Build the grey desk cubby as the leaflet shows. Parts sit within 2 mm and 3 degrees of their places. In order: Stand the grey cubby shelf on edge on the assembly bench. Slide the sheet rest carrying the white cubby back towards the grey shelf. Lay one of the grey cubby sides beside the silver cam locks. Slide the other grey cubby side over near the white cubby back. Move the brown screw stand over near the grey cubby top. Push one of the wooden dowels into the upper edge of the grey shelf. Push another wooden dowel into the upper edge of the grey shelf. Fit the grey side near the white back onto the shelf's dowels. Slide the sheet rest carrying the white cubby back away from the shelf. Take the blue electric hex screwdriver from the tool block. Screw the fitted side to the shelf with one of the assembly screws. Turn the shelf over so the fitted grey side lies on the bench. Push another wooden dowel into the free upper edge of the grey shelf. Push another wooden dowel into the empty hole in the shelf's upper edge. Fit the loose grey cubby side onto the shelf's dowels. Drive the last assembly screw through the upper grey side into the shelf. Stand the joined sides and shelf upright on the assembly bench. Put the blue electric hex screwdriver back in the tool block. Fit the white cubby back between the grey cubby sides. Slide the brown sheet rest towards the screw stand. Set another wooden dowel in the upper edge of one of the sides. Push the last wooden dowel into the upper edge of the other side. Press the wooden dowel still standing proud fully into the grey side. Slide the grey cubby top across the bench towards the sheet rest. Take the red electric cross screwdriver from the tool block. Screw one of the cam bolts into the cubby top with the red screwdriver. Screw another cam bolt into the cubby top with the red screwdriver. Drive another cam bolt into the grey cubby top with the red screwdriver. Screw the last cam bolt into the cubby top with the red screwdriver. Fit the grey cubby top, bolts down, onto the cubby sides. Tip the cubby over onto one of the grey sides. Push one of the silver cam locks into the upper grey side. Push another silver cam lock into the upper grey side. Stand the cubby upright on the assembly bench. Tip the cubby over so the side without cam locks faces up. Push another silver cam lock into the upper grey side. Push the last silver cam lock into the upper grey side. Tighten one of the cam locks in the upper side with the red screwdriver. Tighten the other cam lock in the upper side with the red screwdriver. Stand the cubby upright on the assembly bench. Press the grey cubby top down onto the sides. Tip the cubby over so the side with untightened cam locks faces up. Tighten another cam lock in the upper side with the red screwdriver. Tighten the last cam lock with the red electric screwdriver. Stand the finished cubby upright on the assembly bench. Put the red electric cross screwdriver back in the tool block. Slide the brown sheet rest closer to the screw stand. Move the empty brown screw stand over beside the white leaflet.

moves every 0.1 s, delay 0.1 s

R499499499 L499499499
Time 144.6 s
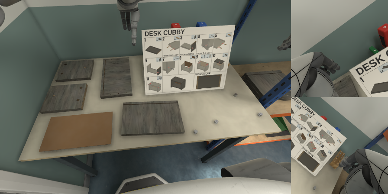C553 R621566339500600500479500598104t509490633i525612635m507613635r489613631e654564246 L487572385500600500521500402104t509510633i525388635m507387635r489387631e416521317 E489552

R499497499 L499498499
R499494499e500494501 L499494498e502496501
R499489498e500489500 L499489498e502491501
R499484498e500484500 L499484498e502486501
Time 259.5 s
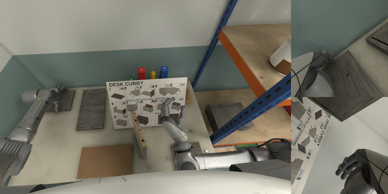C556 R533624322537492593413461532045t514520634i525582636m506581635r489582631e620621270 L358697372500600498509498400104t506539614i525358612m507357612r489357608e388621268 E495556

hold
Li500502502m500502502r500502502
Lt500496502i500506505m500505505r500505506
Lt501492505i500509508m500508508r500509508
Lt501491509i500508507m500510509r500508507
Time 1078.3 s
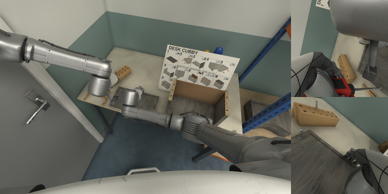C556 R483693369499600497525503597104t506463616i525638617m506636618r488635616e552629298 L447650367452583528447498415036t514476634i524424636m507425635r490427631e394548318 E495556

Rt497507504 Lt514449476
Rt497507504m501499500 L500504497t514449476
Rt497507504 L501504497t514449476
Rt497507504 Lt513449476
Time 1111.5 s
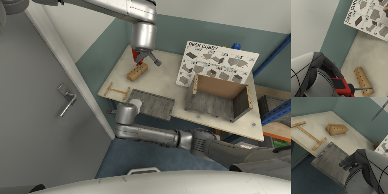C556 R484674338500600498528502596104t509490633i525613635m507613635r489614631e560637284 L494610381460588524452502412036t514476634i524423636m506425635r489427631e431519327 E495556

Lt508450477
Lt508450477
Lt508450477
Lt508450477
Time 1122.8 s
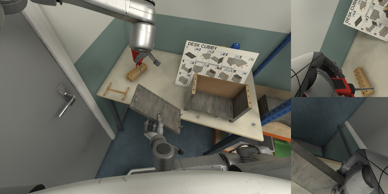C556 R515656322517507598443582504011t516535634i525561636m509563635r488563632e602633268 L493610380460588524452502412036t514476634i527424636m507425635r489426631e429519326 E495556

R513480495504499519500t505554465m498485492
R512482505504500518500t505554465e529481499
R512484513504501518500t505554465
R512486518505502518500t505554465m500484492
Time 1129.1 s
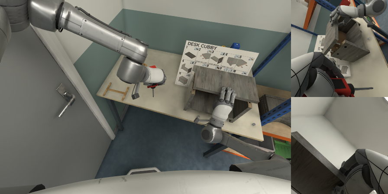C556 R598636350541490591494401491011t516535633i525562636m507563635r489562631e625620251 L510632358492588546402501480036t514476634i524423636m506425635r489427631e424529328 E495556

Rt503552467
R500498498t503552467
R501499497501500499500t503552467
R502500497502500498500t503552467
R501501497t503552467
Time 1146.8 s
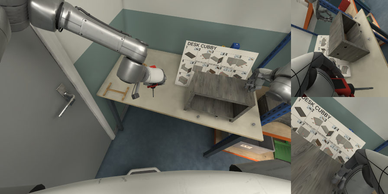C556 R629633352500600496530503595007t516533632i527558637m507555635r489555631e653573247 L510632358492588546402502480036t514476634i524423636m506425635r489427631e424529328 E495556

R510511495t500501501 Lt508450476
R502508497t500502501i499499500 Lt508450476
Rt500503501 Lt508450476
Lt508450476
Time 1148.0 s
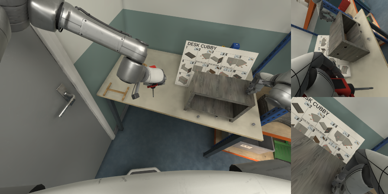C556 R632638352501600500530500595000t517541635i524552635m507555635r489555631e652577243 L510632358492588546402502480036t514476634i524423636m506425635r489427631e424529328 E495556

R499513500t505537480i496483490m499490494 Lt508450476
R500515500t511549466i493475484m499487493 Lt508450476
R501516499t512551460i492472480m499487492 Lt508450476
R501518498 Lt508450476
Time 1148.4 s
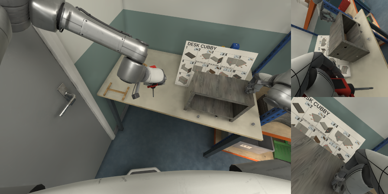C556 R632639353501600501530499596000t518546633i525552635m506547631r489555631e652578245 L510632359492588546402502480036t514476634i524423636m506425635r489427631e425529329 E495556

R501520498i492471481 Lt508450476
R500521498t511548462m500496497 Lt508450476r501508497
Rt508548463 Lt508450476
Rt508548463m500498499 Lt508450476
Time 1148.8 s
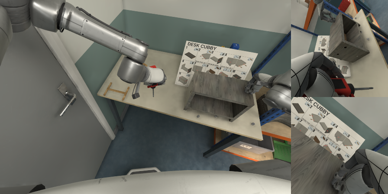C556 R633640354501600502530498595000t518549632i525553634m505541627r489555631e652580245 L510632360492588546402502480036t514476634i524423636m506425635r489427631e426530330 E495556

Rt508548463 Lt508449476r500507498
Rt508548463 Lt508449476
Rt511545466i492472483 Lt508450476
Rt509539472i494476486m500500501 Lt508450476
Rt507533479i495481490m500502502 Lt508450476
R500522499t506526485i497485493m500504503 Lt508450476
R501523498t504519489i499490496m500506503 Lt508450476
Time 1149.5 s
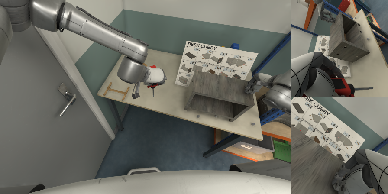C556 R632640354501600502530498596000t518547632i524553634m505541629r489555631e652580245 L510632360492588546402502480036t514476634i524423636m506425635r489427631e426530330 E495556

R503523497t505526486i500487494m500505502 Lt508450476
R505524497t506530485i500482492m500502502r500496500 Lt508450476
Rt506527487i496483493m500502502 Lt508450476
R499523494497500501500t506528487i495491496m500503502r500501500 Lt508450476
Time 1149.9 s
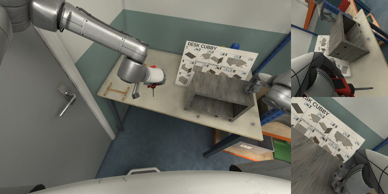C556 R632640354501600502530498595000t518546632i527549633m505542629r489554632e652580245 L510632359492588546402502480036t514476634i524423636m506425635r489427631e425530330 E495556

Rt506530485i495488493 Lt508450476
Rt507531484i495485491 Lt508450476
Rt506529484i493487493m500501501 Lt508450476
Rt506529484i494485492 Lt508450476
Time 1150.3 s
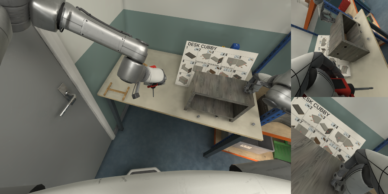C556 R632640354500600503529498596000t519549631i527552634m505544630r489555632e652580245 L510632359492588546402502480036t514476634i524423636m506425635r489427631e426529330 E495556

Rt504531483i494482491 Lt508450476
R504524495t504532482i494480490m500500499 Lt508450476
R505525495t504533482i495478489 Lt508450476
R505526495t505525486i496482491m500502501 Lt508450476
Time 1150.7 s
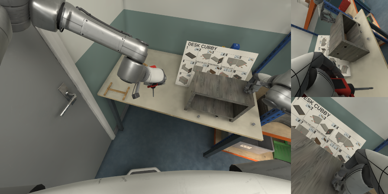C556 R632640354500600503529497596000t519550632i525554635m505544629r489556632e653580245 L511632359492588546402502480036t514476634i524423636m506425635r489427631e426529330 E495556

Rt504517491i497488495m500504503 Lt508450476
Rt502509495i498493497m501506504 Lt508450476
Rt500501499i500498500m501508505 Lt508450476
Rt499495500i500502501m501509505 Lt508450476m500513496
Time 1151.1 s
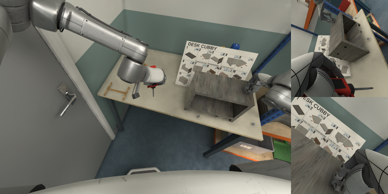C556 R632640355500600503529497596000t518548632i526553635m506545630r489556632e652581245 L511632359492588546402502480036t514476634i524423636m506425635r489427631e426529330 E495556

Ri501503502 Lt508450476
Rt500497499 Lt508450476
Ri502506502 Lt508450476
R503524493t500499500m500504502 Lt508450476
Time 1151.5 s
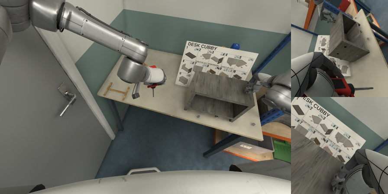C556 R632640355500600503529497596000t517542632i525550634m506552634r489556632e652581245 L511632359492588546402502480036t514476634i524423636m506425635r489427631e426529329 E495556

R503514493t499494501i503514504m500509502r500506501 Lt508450476
R502502494t497482501i503526504m500518502r500515501 Lt508450476
R498486496t496475501i504534504m500522502r500520500 Lt508450476
R491471498i502532501m500523500r500520499e506477507 Lt508450476
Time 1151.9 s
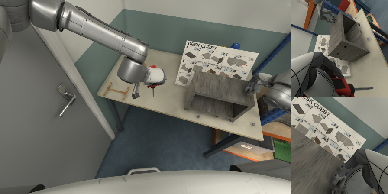C556 R631639353500600501530500595015t515531633i526561636m506564636r489565632e652579244 L510632359492588546402502480036t514476634i524423636m506425635r489427631e425529329 E495556

R472468498t498490500i499518498m500514500 Lt508450476
R455474496t500498500i498503498m500507499 Lt508450476
R448482496t500501500i498498499r500502500 Lt508450476
R451486498 Lt508450476
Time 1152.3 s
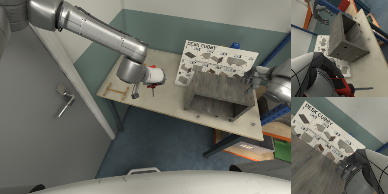C556 R618628352500600500530500595051t513516633i527586636m506582635r489581631e652574247 L510632358492588546402501480036t514476634i524423636m506425635r489427631e424529328 E495556

R459490499t500502501i499498500 Lt508450476
R468492499i500499500 Lt508450476
R481495498i500499500 Lt508450476
R492497497t500501500 Lt508450476
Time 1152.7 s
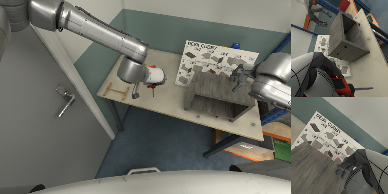C556 R603624352500600500530500595048t513518634i526583636m506582635r489582631e650579255 L510632358492588546402501480036t514476634i524423636m506425635r489427631e424529328 E495556

Lt508450476
Rt500501500i499498499 Lt508450476
Lt508450476
Lt508450476
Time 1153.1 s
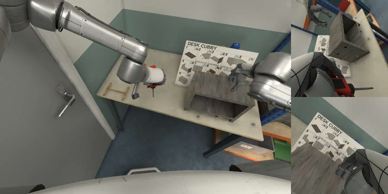C556 R602624351500600500530500595046t513519634i525582636m506582635r489582631e650579256 L510632358492588546402502480036t514476634i524423636m506425635r489427631e424529328 E495556

R499500500 Lt508450476
Lt508450476
R499500499 Lt508450476
Lt508450476
Lt508450476
Lt508450476
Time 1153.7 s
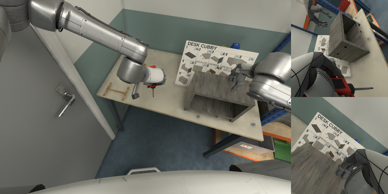C556 R602624352500600500530500595046t513520634i525581635m506582635r489582631e650579256 L510632358492588546402502480036t514476634i524423636m506425635r489427631e424529328 E495556

Lt508450476 B497497497
Lt508450476 B488490488
Lt508450476 B476479476
Lt508450476 B465470466
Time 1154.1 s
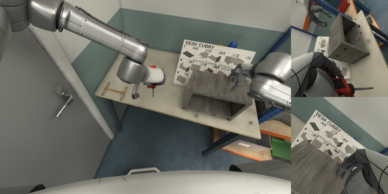C557 R603624351501600499530501595046t513520634i525581635m506582635r489582631e651579257 L511632357493589546402502480036t514476634i524423636m506425635r489427631e424529326 E495556

Lt508450476 B460464460
Lt508450476 B459464459
Lt508450476m499514495 B464468463
Lt508450476 B473477473
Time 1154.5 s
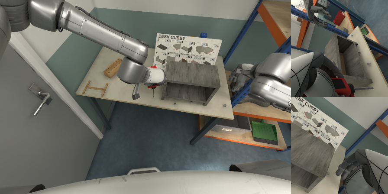C556 R602625352499600500530500595046t513520634i525581635m506582635r489582631e646579260 L510631358492588546402501480036t514476634i524423636m506425635r489427631e419529330 E495556

Lt508450476 B486488485
R492498503 Lt508450476
Lt508450476
Lt508450476m500513495
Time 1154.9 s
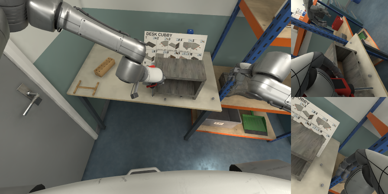C556 R601624353500600500530500595046t513520634i525581635m506582635r489582631e649580258 L508632359492588546402501480036t514476634i524423636m505425635r489427631e423529329 E495556

Lt508450476
Lt508450476
Lt508450476
Lt508450476
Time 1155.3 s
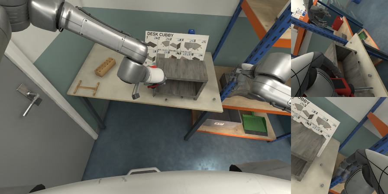C556 R603624351500600500530500595046t513520634i525581635m506582635r489582631e650579256 L510632358492588546402501480036t514476634i524423636m505425635r489427631e424529328 E495556

Lt508450476
Lt508450476
Lt508450476
R499499501t500502500i500498500m500498500r500497500 Lt508450476
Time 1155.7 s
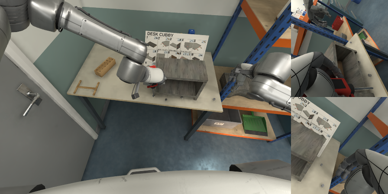C556 R602624351500600500530500595046t513520634i525581635m506582635r489582631e650579256 L510632358492588546402502480036t514476634i524423636m505425635r489427631e424529328 E495556

R494501511500498500500t501504500i500496500m500495500r500495500 Lt508450476
R489502523500496500500t501504500r500495500 Lt508450476
R485503530500496500500t501504500i500496500m500496500r500495500 Lt508450476
R485503532501496500500t501503500i500496500m500496500r500495500 Lt508450476
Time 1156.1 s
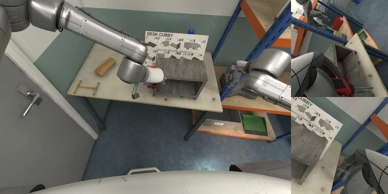C556 R599625358500600499527501596038t514523634i525577635m506577635r489577631e648582262 L510632358492588546402501480036t514476634i524423636m505425635r489427631e424529328 E495556

R485502531501496500500t501503500i500496500m500496500r500495500 Lt508450476
R486502530501495500500t501503500i500496500m500496500r500495500 Lt508450476
R486502530501495500500t501503500i500496500m500496500r500495500 Lt507450476
R486503530501496500500t501503500i500496500m500496500r500495500 Lt507450476
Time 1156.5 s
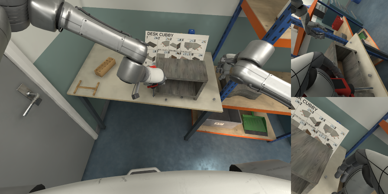C556 R594627371500600499521501598029t515527634i525572635m506573635r489571631e643587274 L510632358492588546402501480036t514476634i524423636m505425635r489427631e424529328 E495556

R485503530501496500500t501503500i500496500m500496500r500495500 Lt507450476
R485504530501496500500t501504500i500496500m500495500r500495500 Lt507450476
R486506528501496500500i500496500m500496500r500495500 Lt507450476
R489510523501497500500t501504500i500496500m500495500r500495500 Lt507450476
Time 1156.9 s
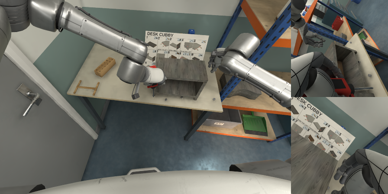C556 R588629385500600499515501599020t515531634i525567635m506567635r489564632e636591285 L510632358492588546402501480036t514476634i524423636m505425635r489427631e424529328 E495556

R493513513501498500500t501503500i500496500m500495500r500495500 Lt507450476
R497514504t501503500i500496500m500495500r500494500 Lt507450476
R499512499t501503500i500496500m500495500r500495500 Lt507450476
R499509498t501504500i500496500m500495500 Lt507450476
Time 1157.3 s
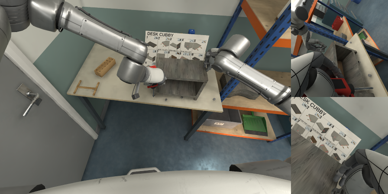C556 R586635390500600500512500599011t516534634i525563635m506561635r489558632e631594289 L510632358492588546402502480036t514476634i524423636m505425635r489427631e424529327 E495556

R499507498i500495500m500495500 Lt507450476
R499506499t501504500i500495500m500496500 Lt507450476
R499507499t501504501i500495500 Lt507450476
R499507498 Lt507450476
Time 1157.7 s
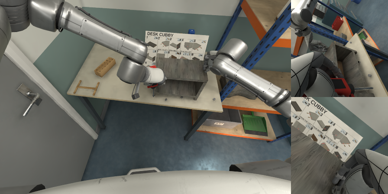C556 R586639390500600500512500599001t517539634i525557635m506556635r489555632e630596289 L510632358492588546402502480036t514476634i524423636m505425635r489427631e424529328 E495556

R499509497t501504500 Lt507450476
R500512498t501506500 Lt507450476
R500515499t502516495i498492497m500496498e497504501 Lt507450476
R500518500t505537481i495479490m499489494 Lt507450476
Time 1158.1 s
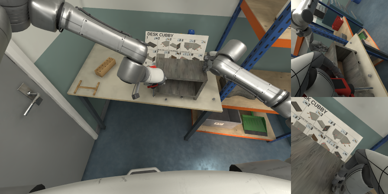C556 R586639391500600501512499599000t517542635i525555636m506555635r489555632e630597290 L510632359492588546402502480036t514476634i524423636m505425635r489427631e425529329 E495556

R500521501t509553461i492469481m499483490 Lt507450476
R500522501t509553459i492469479m499485491 Lt507450476
R500523500t509551461i492470480 Lt507450476
R499523500t508548464i492472482m500496497 Lt507450476
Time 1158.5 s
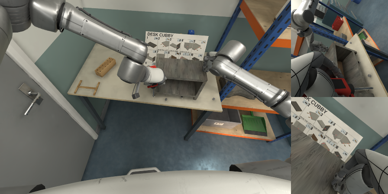C556 R586640392500600502512498599000t518547633i525552634m505543629r489555632e630597291 L510632360492588546402502480036t514476634i524423636m505425635r489427631e425530330 E495556

R499523499t506542474i494477487m500499500 Lt507450476
Rt506542474 Lt507450476
Rt507545470i493475485m500498499 Lt507450476
Rt507544470 Lt507450476
Rt506543471i494476486 Lt507450476
Rt506542473i494477487m500499499 Lt507450476
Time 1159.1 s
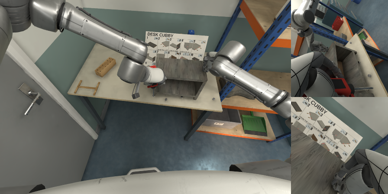C556 R586640392500600502512498599000t518547633i525552634m505543629r489555632e630597291 L510632360492588546402502480036t514476634i524423636m505425635r489427631e425530330 E495556

Rt506542474 Lt507450476
R499524500t506542474 Lt507450476
R499525500t506542473 Lt507450476
R499526499t506542473 Lt507450476
Rt506542473 Lt507450476
R499527500t506542473 Lt507450476
Rt506542473 Lt507450476
Rt506542473 Lt507450476
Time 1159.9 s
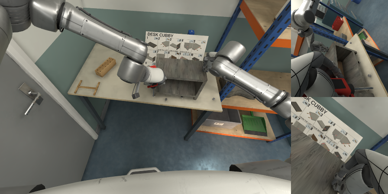C556 R586640393500600502512498599000t518547633i525552634m505543629r489555632e630598292 L510632360492588546402502480036t514476634i524423636m505425635r489427631e425530331 E495556

Rt506542473 Lt507450476
Rt506542473 Lt507450476m501513495
Rt506542473 Lt507450476
Rt506542473 Lt507450476
Rt506542473 Lt507450476
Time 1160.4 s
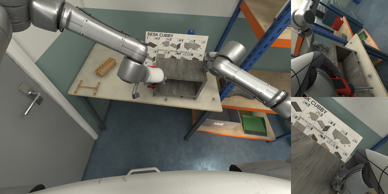C556 R586640393500600502512498599000t518547633i525552634m505543629r489555632e630598292 L510632360492588546402502480036t514476634i524423636m507425635r489427631e425529331 E495556

Rt506542473 Lt507450476
R499528500t506542473 Lt507450476
Rt506542473 Lt507450476
Rt506542473 Lt507450476
Rt506542473 Lt507450476
Rt506542473 Lt507449476
Rt506542473 Lt507449476
Rt506542473 Lt507450476
Rt506542473 Lt507450476
R499528499t505540475i494478487m500500499r500501500 Lt507450476
R500530498496500499500t502522488i498493495m501512503r499509501 Lt507449476i498530490
R501528498495500499500t497491500i500514501m501523506r500518500 Lt507449476
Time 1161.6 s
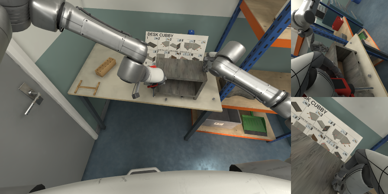C556 R587640393500600502512498599000t518547633i525552634m505543629r489556632e630598292 L510632360492588546402502480036t514476634i524423636m507425635r489427631e425529331 E495556

R500520498t495473502i500530502m501534507r500521500 Lt507449476
R500509498t495471502i500530502m500527505r500514499 L497498503500499500500t507449476
R499492497498500499500t494467502i501533502m500519502r500511500 L485491505500494501500t507449476
R495479492501498497500t495471501i500528501m500517502r500506500 L472483505500489501500t507449476
